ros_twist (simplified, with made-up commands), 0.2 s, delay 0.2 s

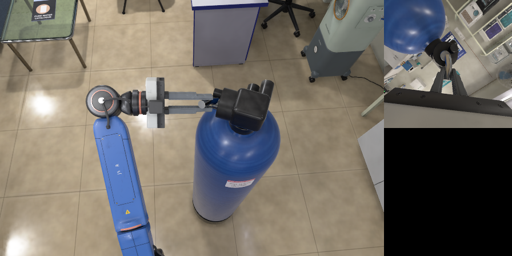R 922 -22 1351, 30 -95 -8, 66 14 74, 22. Camera 517 -75 2026, 43 10 -90, 25 -97 1

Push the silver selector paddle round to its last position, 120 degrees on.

twist: {linear: {x: 0.010, y: 0.001, z: 0.005}, angular: {x: 0.02, y: 0.17, z: 0.00}}
gripper: {position: 0.000}
